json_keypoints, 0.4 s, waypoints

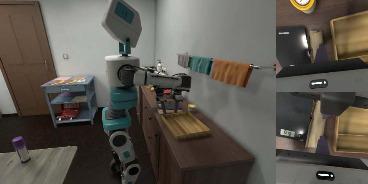R 389 -18 33, 26 -3 -97, -14 -99 0, 0. L 489 -31 26, 0 1 -100, -14 -99 -1, 0. Base. Camera -86 -929 588, 24 91 -35, 97 -26 -2
{"right": {"points": [357.7, -13.9, 148.5, 390.1, -8.1, 32.7, 387.3, -27.9, 32.7]}, "left": {"points": [489.2, -32.4, 146.2, 487.6, -41.3, 26.1, 490.3, -21.5, 26.2]}, "base": [0.0, 0.0, 0.000]}

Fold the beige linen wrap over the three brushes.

{"right": {"points": [357.9, -12.8, 154.6, 390.3, -7.0, 38.7, 387.5, -26.8, 38.7]}, "left": {"points": [491.4, -31.6, 152.2, 489.8, -40.6, 32.2, 492.5, -20.8, 32.3]}, "base": [0.0, -0.1, 0.000]}
